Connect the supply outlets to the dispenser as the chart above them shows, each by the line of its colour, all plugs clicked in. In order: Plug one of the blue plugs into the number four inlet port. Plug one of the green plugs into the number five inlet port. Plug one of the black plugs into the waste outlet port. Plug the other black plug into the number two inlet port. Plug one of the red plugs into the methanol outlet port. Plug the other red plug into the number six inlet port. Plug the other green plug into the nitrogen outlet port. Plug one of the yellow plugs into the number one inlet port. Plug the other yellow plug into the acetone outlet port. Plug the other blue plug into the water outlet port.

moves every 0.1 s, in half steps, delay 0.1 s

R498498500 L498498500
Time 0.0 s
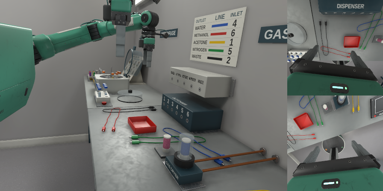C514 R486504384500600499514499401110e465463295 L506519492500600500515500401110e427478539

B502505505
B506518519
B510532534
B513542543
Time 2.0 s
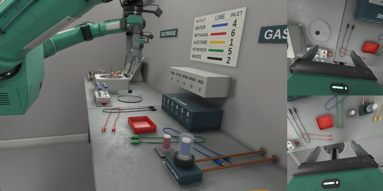C514 R494507428502600500525499403094e483464337 L491519539500600500532500405110e405478572

R587562467503536488460e506530476
R593564465503538488462e506530481
R593562465501538487500e509530489
R592564467499536487500e511530494
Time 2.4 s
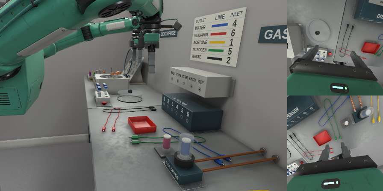C514 R513521421510599499498499400032e484471332 L491519539500600500532500405110e405478572

R592564467499536487500e513528501
R593564465499538487500
R593562463496538488500
R593564463495538487500
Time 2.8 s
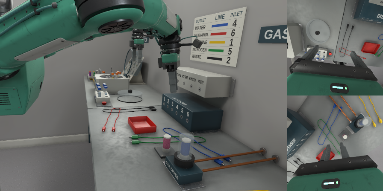C514 R534536414518598494470499405032e487477331 L491519539500600500532500405110e405478572

R593564465495538487500
R592564467495536487500
R590564466494536489500
R588566465494538489500e524530551
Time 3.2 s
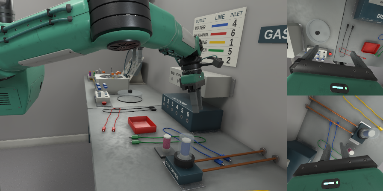C514 R555551406523596483444499417032e491484336 L491519539500600500532500405110e405478572

R584566466494538489500
R570566473493534491500
R552566479492528492500
R529556488494518493500
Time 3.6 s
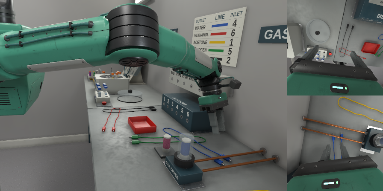C514 R572567399523593472424499435032e496491347 L491519539500600500532500405110e405478572

R508540497497510497500
R501518498
R497504501
R497498501501500498500
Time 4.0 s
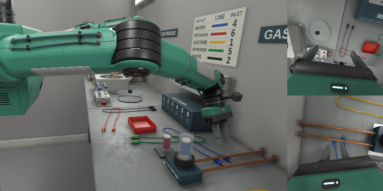C514 R575574397523592468420499440032e498497352 L491519539500600500532500405110e405478572

hold
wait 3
R496496498
R496494500
hold
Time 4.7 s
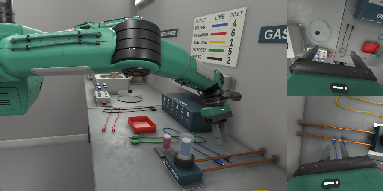C514 R575574398524592468420500440032e498497352 L491519539500600500532500405110e405478572

hold
hold
R499518502500504500493
R500538504500506500500
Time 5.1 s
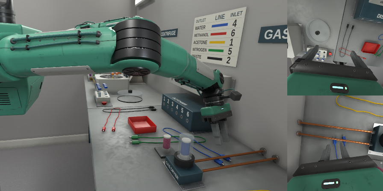C514 R575574398523592468419500441030e498497352 L491519539500600500532500405110e405478572

R500546504500506500500
R500542500500506500500
R499530497
R500518494
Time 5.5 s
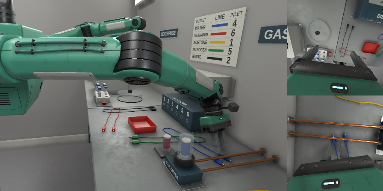C514 R575584399522592467417499444025e499502355 L491519539500600500532500405110e405478572

R503508493
R504504491
hold
hold
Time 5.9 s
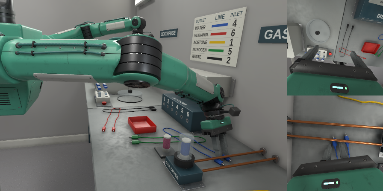C514 R576586397522592467417500444025e499504355 L491519539500600500532500405110e405478572

hold
R499498497
hold
R499502497500498500500
R500504496
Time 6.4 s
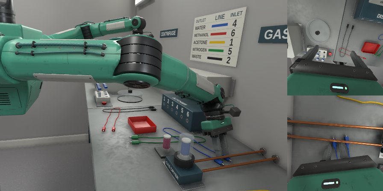C514 R576586397522592467417500444025e499504355 L491519539500600500532500405110e405478572

hold
hold
hold
R499504497500500500475
hold
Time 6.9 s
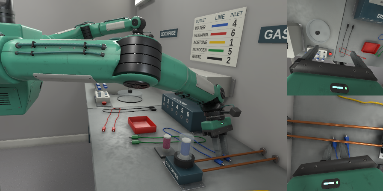C514 R576586397522592467417500444025e499504355 L491519539500600500532500405110e405478572

hold
hold
R496502500500498500500
R479494524500492500500
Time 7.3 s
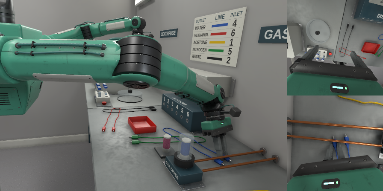C514 R576586397522592467417499444014e499504355 L491519539500600500532500405110e405478572

R458482548502484501500
R445446555500470500500
R435416551500460500500
R424418553500456500500e487442475
